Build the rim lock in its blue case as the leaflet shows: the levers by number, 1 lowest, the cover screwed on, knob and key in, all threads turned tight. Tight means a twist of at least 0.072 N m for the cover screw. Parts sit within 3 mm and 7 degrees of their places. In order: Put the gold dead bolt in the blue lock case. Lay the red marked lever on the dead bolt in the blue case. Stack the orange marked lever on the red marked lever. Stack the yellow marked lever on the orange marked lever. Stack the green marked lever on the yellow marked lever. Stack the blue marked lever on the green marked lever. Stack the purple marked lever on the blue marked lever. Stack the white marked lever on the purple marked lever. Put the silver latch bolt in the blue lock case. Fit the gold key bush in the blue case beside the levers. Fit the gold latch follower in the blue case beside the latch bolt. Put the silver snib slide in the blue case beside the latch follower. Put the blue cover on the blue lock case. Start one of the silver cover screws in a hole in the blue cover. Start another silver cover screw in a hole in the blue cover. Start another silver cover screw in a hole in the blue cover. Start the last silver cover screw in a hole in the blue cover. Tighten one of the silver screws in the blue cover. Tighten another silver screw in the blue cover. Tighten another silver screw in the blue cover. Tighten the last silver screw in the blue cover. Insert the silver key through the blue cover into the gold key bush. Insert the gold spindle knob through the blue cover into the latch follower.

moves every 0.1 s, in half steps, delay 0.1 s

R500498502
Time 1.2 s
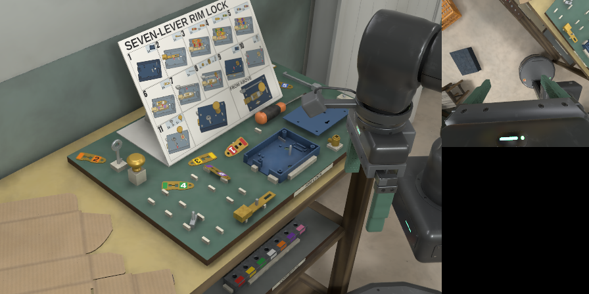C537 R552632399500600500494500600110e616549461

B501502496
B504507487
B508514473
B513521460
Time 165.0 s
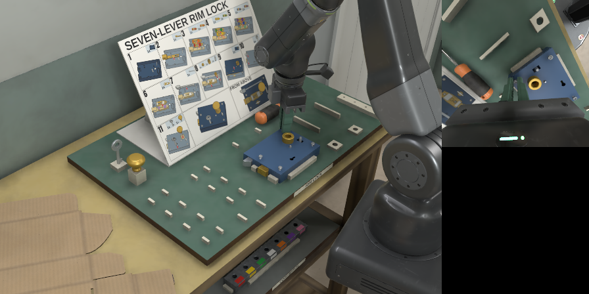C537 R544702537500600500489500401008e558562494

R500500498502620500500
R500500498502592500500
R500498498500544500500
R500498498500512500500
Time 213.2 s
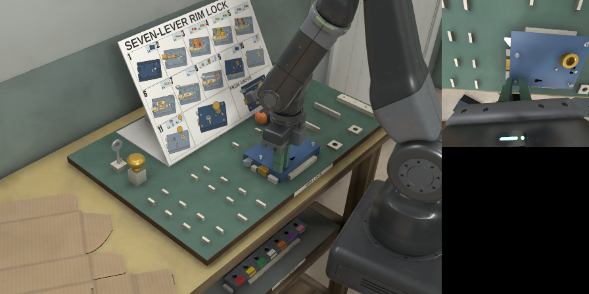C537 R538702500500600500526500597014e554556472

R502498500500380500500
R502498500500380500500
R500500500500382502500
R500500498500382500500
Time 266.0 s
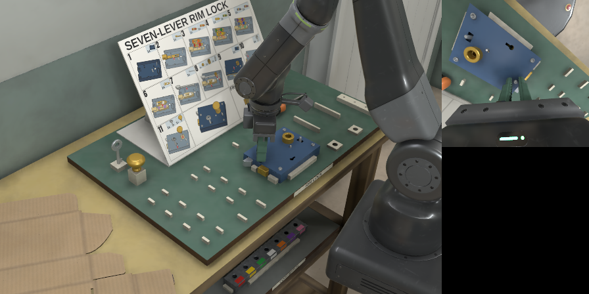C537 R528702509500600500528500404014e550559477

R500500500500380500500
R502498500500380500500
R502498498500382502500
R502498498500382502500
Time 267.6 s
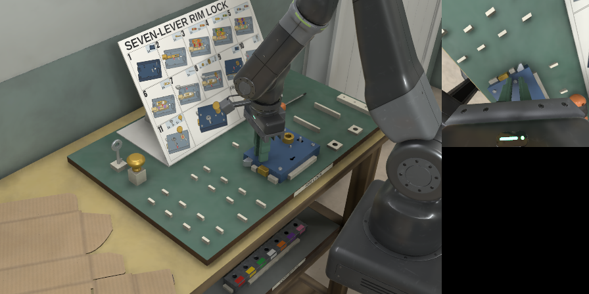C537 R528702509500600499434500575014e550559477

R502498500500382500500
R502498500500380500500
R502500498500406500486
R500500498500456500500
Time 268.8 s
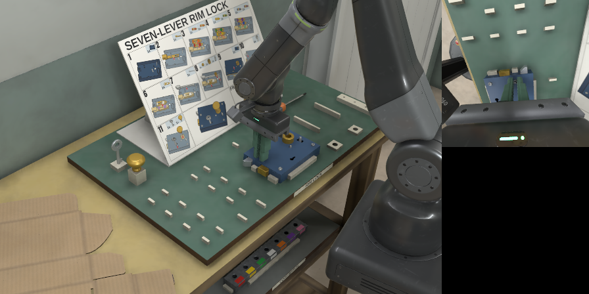C537 R528702509500600500447500585008e550560477

R502498500500620500500
R502498500500618500500
R502498500500618500500
R502498500500620500500
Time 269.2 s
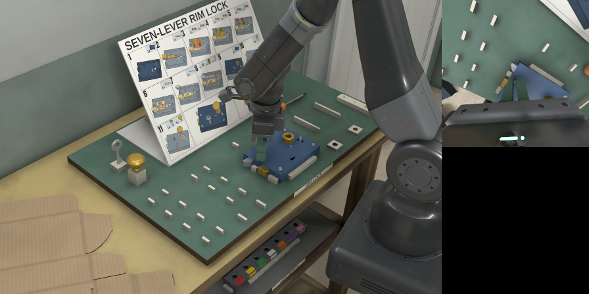C537 R528702509500600500544500590008e550559477

R502498500500620500500
R502498500500620500500
R502498500500620500500
R502498500500618500500
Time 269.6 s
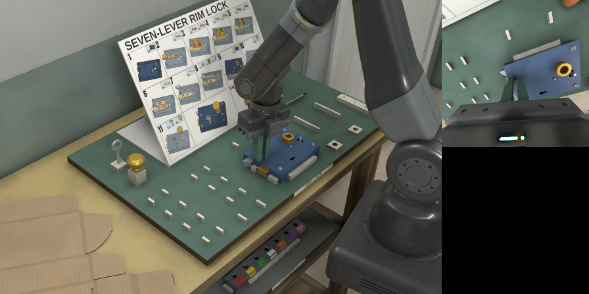C537 R528702509500600500595500532008e550559477

R502498500500618500500
R502498500500620500500
R502498500500620500500
R502498500500620500500
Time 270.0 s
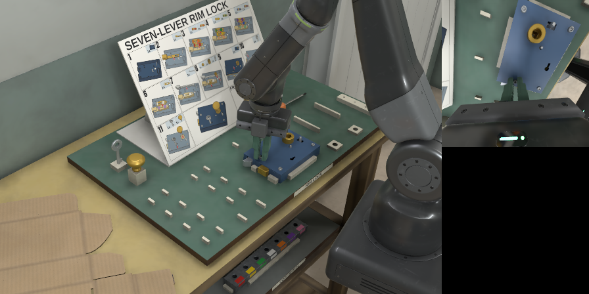C537 R528702509500600500578500437008e550560477

R502498500500620500500
R502498500500618500500
R502498500500618500500
R502498500500620498500
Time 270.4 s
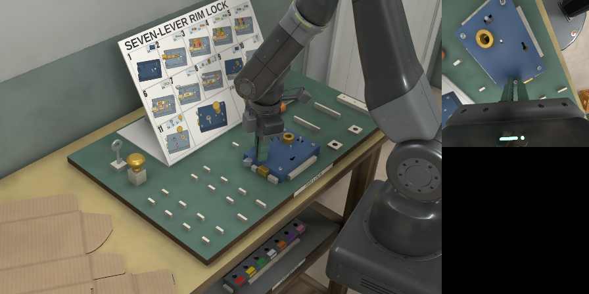C537 R528702509500600500511500401008e550560477

R502498500500594498500
R502498500500544500500
hold
hold
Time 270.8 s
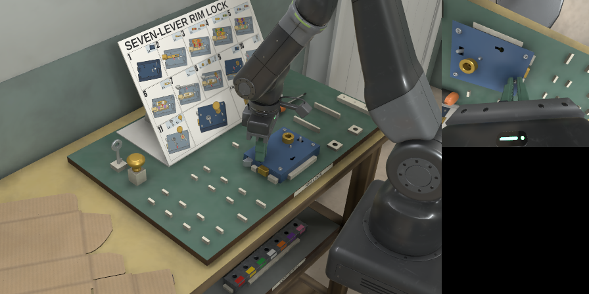C537 R528702509500600500469500405008e550560477

R502498500502500500510
R502498500502500500506
hold
hold
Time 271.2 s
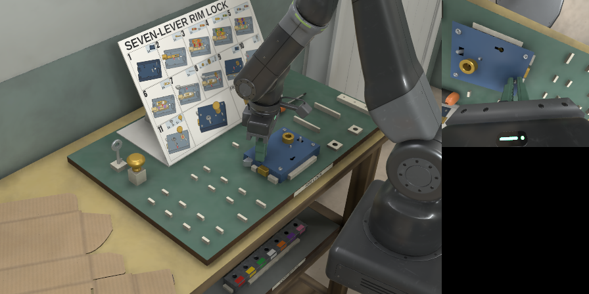C537 R528702509500600500468500405008e550560477

hold
hold
R500500498500492500500
R500500498500450500500
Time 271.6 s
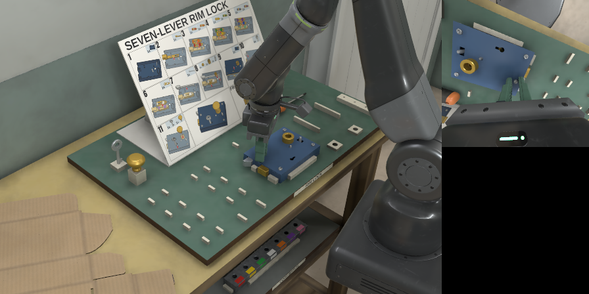C537 R528702509500600500471500404014e550560477

R502498498500406500500
R502498498500384500500
R502500500500380500500
R500500500500380500500
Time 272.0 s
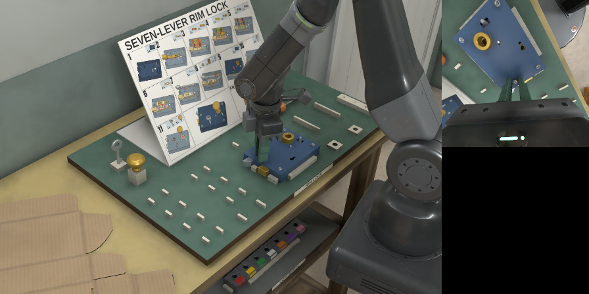C537 R528702509500600500547500412014e550559477

R500498500498382500500
R500498498498382500500
R502500498500380500500
R502500498500380500500
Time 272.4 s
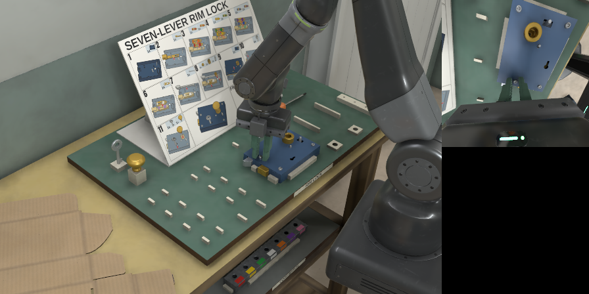C537 R528702509500600500600500493014e550560477

R502498500500382500500
R500498500500382502500
R500498498500380502500
R502500498500380500500
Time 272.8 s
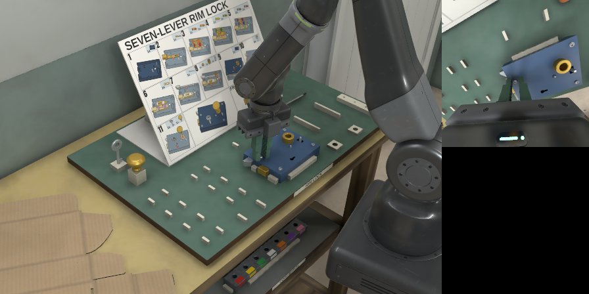C537 R527702509499600500576501565014e550559477

R502500500500380500500
R500500500500380500500
R500498500500380500500
R502498498500382500500
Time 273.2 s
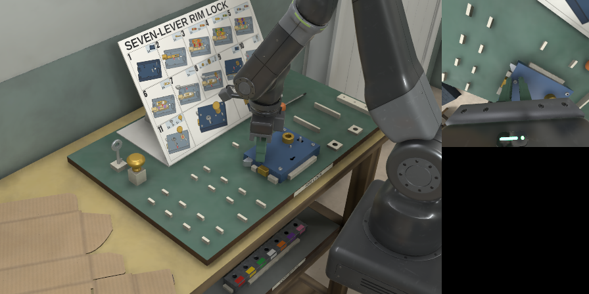C537 R527702509500600499496501600014e550560477

R502498498500382500500
R502498500500380500500
R500500500500380502500
R500500498500382502500
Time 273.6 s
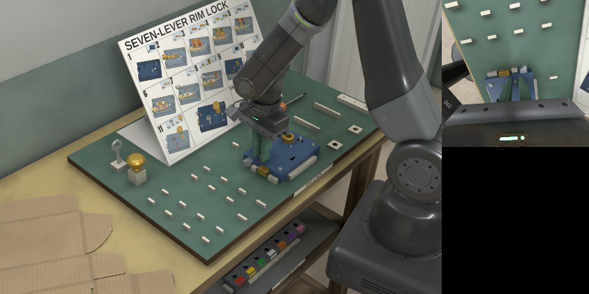C537 R528702509500600499413500550014e550560477

R502498498500390500486
R502498500500430500500
R502500500500474500500
hold
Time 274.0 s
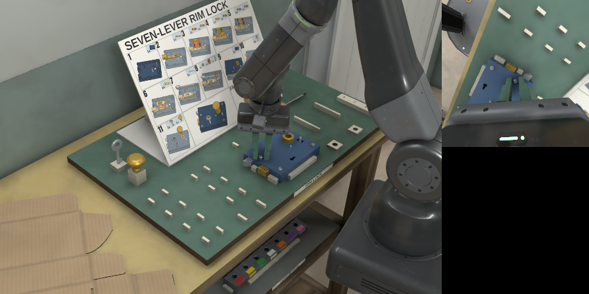C537 R528702509501600499400501510014e550560477

hold
hold
R500498498500508500500
R500498498500550500500
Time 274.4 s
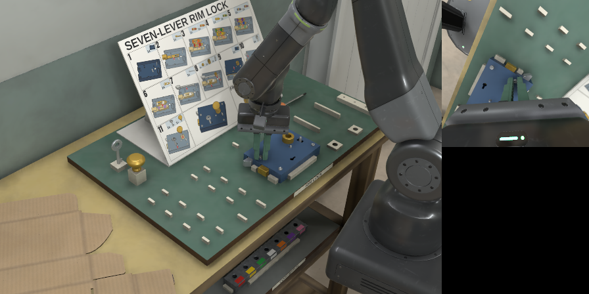C537 R528702509501600499401501512008e550560477

R500498498500596500500
R500498498502616500500
R500498498502618500500
R500498498500618500500
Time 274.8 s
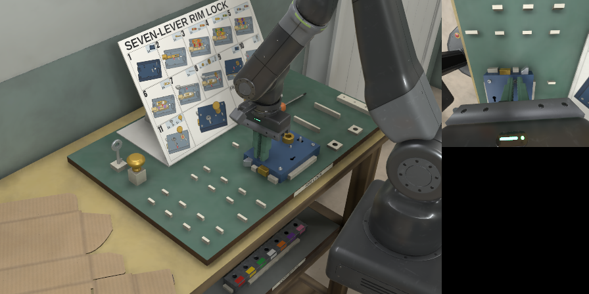C537 R528702509500600500438500579008e550560477

R500498498500620500500
R500498500500620500500
R500498500500620502500
R500498500500620502500
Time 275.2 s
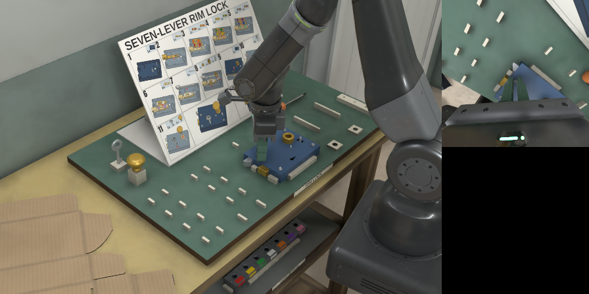C537 R528702509500600500523500597008e550560477

R500498500500620500500
R500498500500618500500
R500498500500618500500
R500498500500620500500
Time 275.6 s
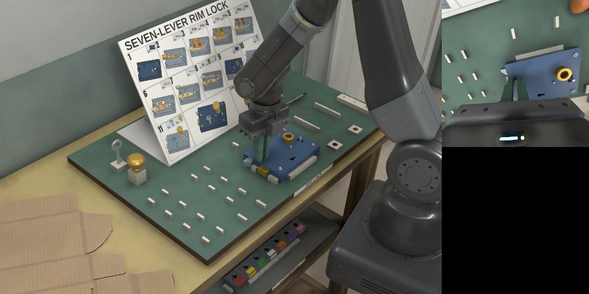C537 R528702509500600499590500543008e550560477

R500498500502620500500
R500498500502620500500
R502498500500620500500
R502498500500618500500
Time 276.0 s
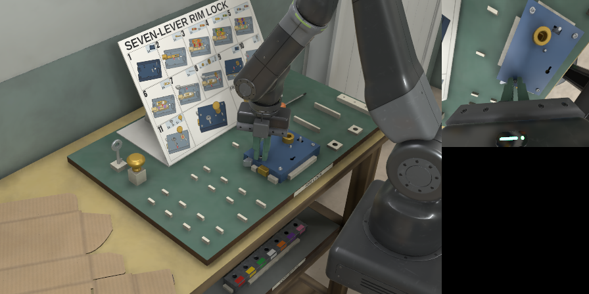C537 R528702509500600500584500446008e550560477

R502498500500618500500
R502498500500620500500
R502498500500620500500
R502498500500620500500
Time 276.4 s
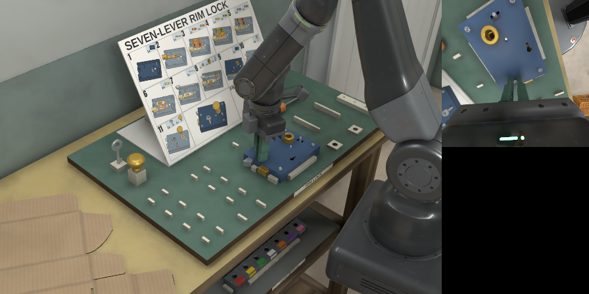C537 R527702509500600500510500401008e550560477

R502498500500610498500
R502498500500570498500
hold
R502498500502504500500
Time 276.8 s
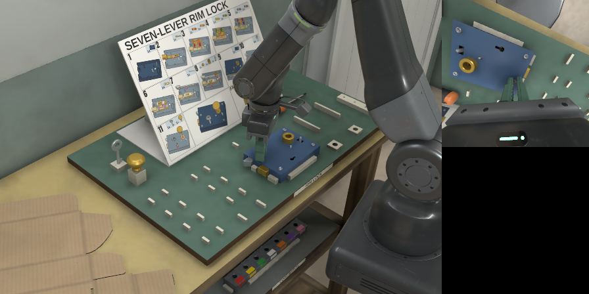C537 R527702509500600500468500405008e550560477

hold
hold
R502498498500500500510
R502498498500500500506
hold
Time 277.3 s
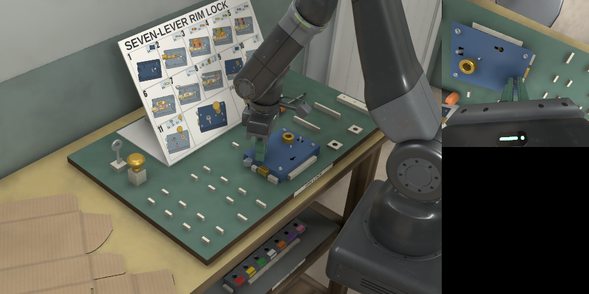C537 R528702509500600500468500405017e550560477

hold
R502500500500490500500
R502500500500450500500
R500498500500406500500
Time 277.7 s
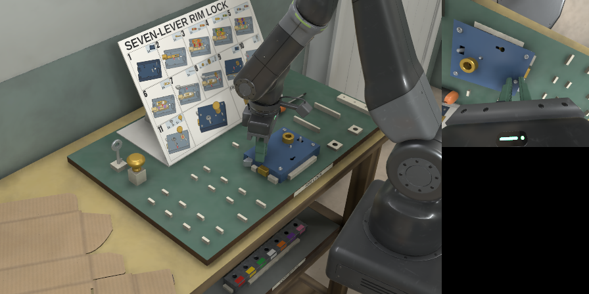C537 R528702509500600500483500401014e550560477

R500498498500384500500
R500500498500380502500
R502500498500382502500
R502498500500382500500
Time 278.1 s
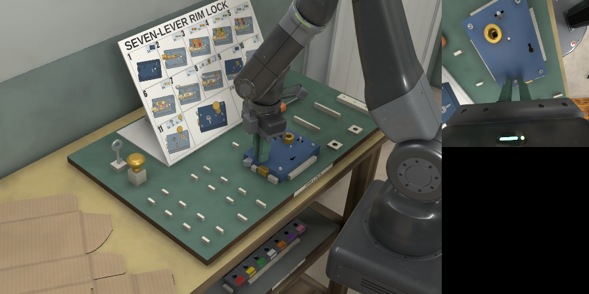C537 R528702509499600500565500424014e550560477

R502498500500380500500
R502500498500380500500
R502500498500380500500
R500498498500380500500
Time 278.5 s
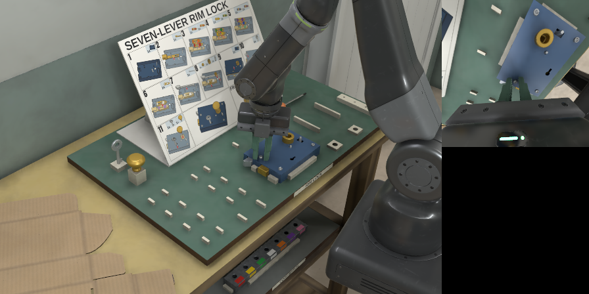C537 R528702509500600500600500504014e550559477

R500498500500382500500
R500498500500382500500
R502500500500380500500
R502500498500380500500
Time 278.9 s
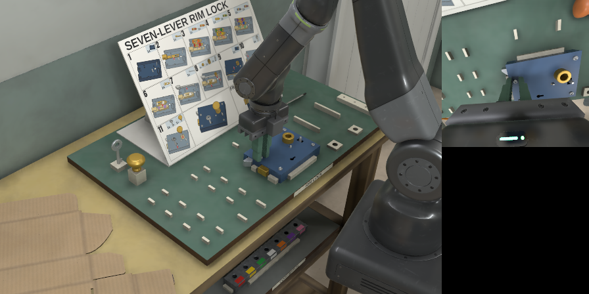C537 R528702509500600500550500587014e550560477

R502498498500380500500
R500498500500380500500
R500500500500382500500
R502500498500382500500
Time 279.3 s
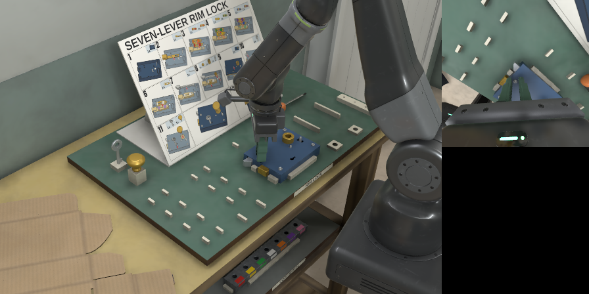C537 R528702509500600499474501597014e550560477

R502498498500380502500
R502498500500380502500
R502498500500380500500
R500500500500388500486
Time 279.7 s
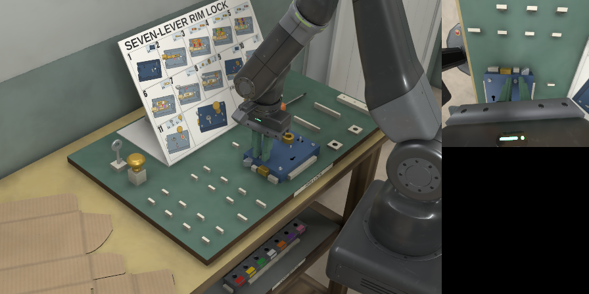C537 R528702509500600499408500540014e550559477

R500500498500430500500
hold
hold
R502498498500508502500
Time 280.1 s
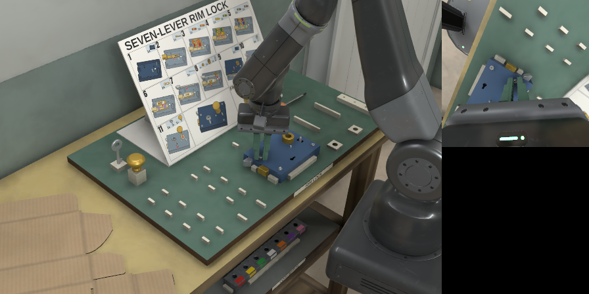C537 R528702509500600500401500511008e550560477

R502498498500550500500
R502498498500596500500
R502498498500616500500
R500498498500618500500
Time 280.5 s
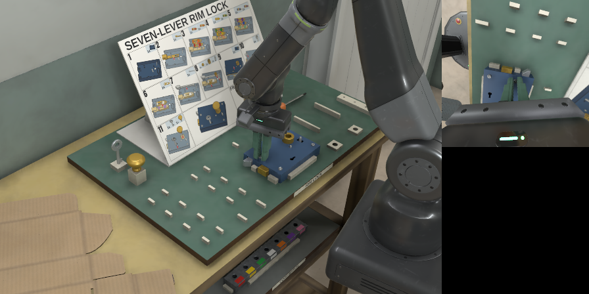C537 R528702509500600500423500564008e550560477

R500498498500618500500
R500498500500618500500
R500498500500620500500
R500498500500620500500
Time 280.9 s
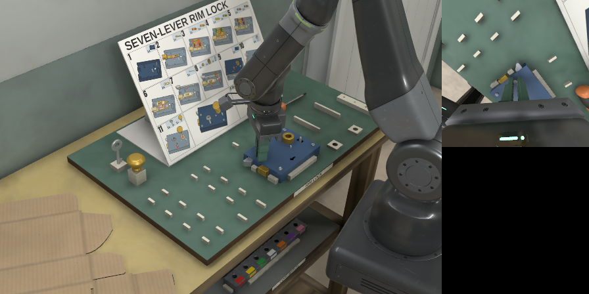C537 R528702509500600500501500600008e550560477

R500498500500620500500
R500498500500620500500
R500498500500618500500
R500498500500618500500
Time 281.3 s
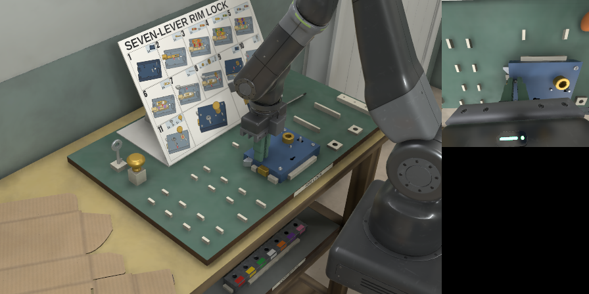C537 R528702509500600500585500553008e550560477

R500498500500620500500
R500498500500620500500
R502498500500620500500
R502498500500620500500
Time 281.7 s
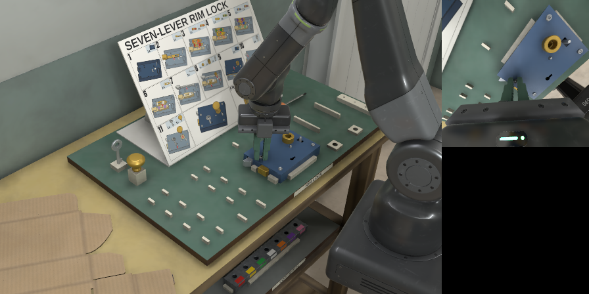C537 R528702509500600499594500466008e550560477

R502498500502618500500
R502498500502618500500
R502498500500620500500
R502498500500620500500
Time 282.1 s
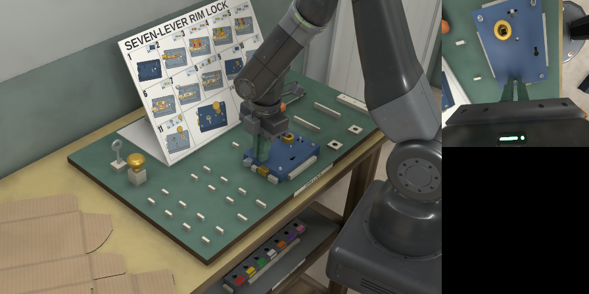C537 R528702509500600500542500409008e550560477

R502498500500620500500
R502498500500610500500
R502498500500570498500
hold
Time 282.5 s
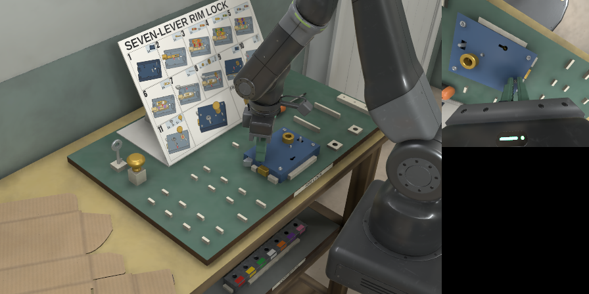C537 R528702509500600500470500405008e550560477

hold
hold
R502498500502500500510
R502498500502500500506
hold
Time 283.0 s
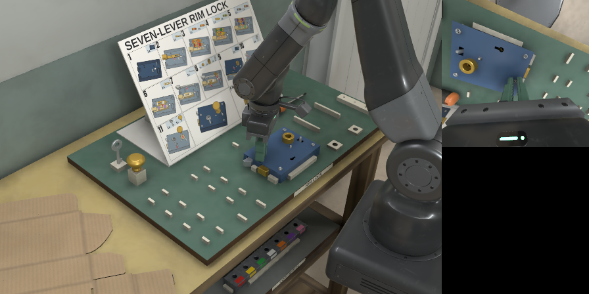C537 R528702509500600500468500405008e550560477

hold
hold
hold
R500500498500474500500
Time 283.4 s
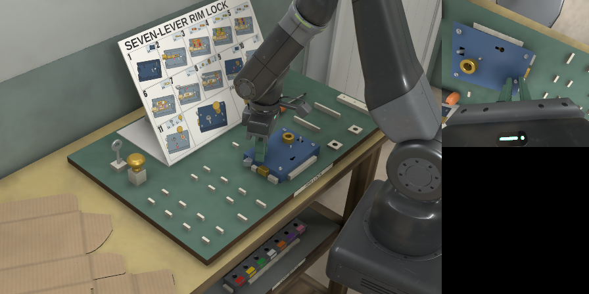C537 R528702509500600500468500405014e550560477

R500500498500426500500
R502498498500392500500
R502498498500382502500
R502498500498380502500
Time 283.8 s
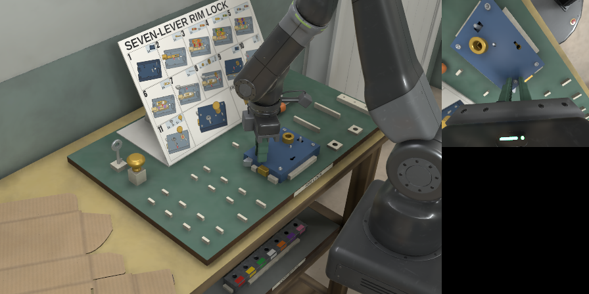C537 R528702509500600500537501407014e550559477

R502500500500380500500
R500500498500380500500
R500498498500382500500
R502498500500382500500
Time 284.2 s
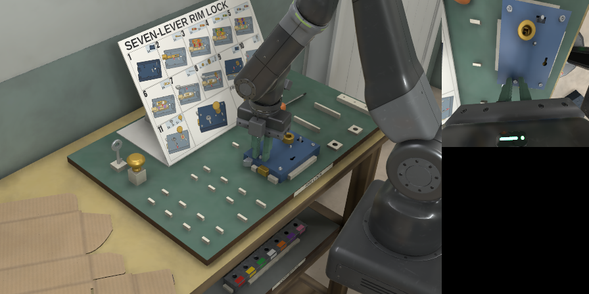C537 R528702509500600500596500471014e550559477

R502500500500380500500
R500500498500380500500
R500498498500380500500
R502498498500380500500
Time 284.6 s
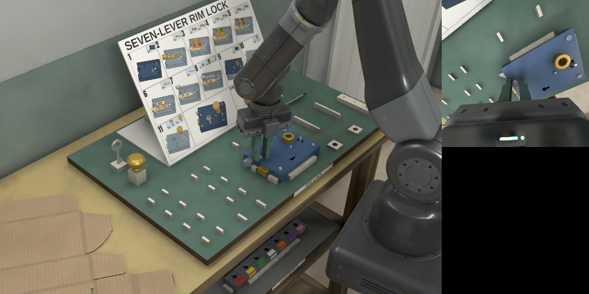C537 R528702509500600500582500557014e550559477

R502500500500382500500
R502500500500382500500
R500498500500380500500
R500498498500380500500
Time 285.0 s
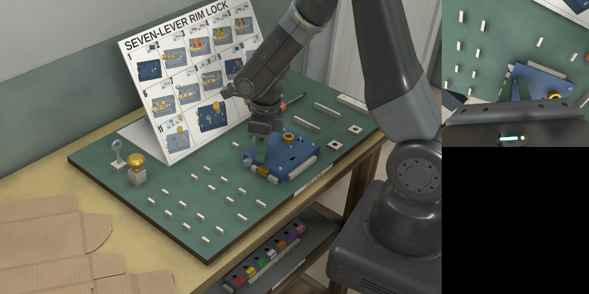C537 R528702509500600500496500600014e550560477

R502498498500380500500
R502500498500382500500
R502500500500382502500
R500498500500380502500
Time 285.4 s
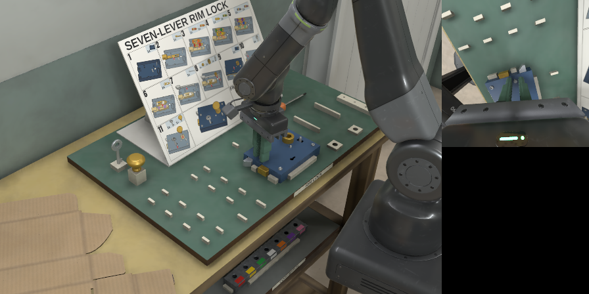C537 R528702509500600500427500568014e550560477

R500498500500380500500
R500498498500380500500
R502500498500382500500
R502500500500382500500
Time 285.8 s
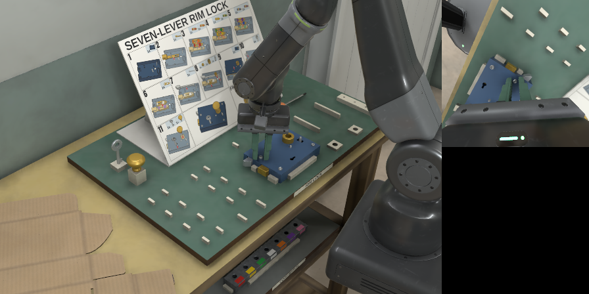C537 R528702509500600500401500485014e550560477

R502500500500380502500
R500498500500408502500
R502498498500456500500
R502498498500488500500
